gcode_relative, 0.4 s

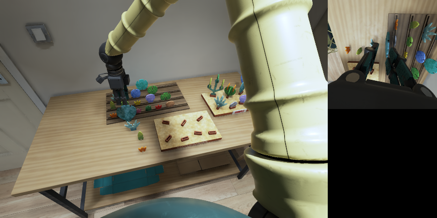R 733 -29 190, 0 0 -100, 94 -35 0, 30. Base. Camera 126 -27 701, 66 -23 -71, -33 -94 0

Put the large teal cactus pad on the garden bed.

G91 G1 X15.5 Y4.5 Z-24.3 A0.0 B0.2 C12.6 S30.0
